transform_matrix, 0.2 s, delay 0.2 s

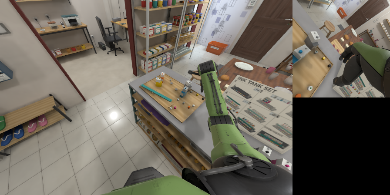R 537 -521 175, -19 -17 -97, 61 -79 2, 58, tips 15 11 124, 23 83 125, 6 83 125, -10 40 66. Base. Camera 127 -17 643, 65 -14 -75, -21 -98 0
matrix: 0.766 0.614 -0.189 0.537 0.591 -0.789 -0.168 -0.521 -0.252 0.017 -0.967 0.175; gripper: 0.058; thumb: 0.015 0.011 0.124; index: 0.023 0.083 0.125; middle: 0.006 0.083 0.125; ring: -0.010 0.040 0.066
base: 0.000 0.000 0.000

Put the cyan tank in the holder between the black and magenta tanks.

matrix: 0.767 0.614 -0.189 0.537 0.590 -0.789 -0.169 -0.521 -0.253 0.018 -0.967 0.175; gripper: 0.057; thumb: 0.015 0.010 0.124; ring: -0.010 0.040 0.065
base: 0.000 0.000 0.158
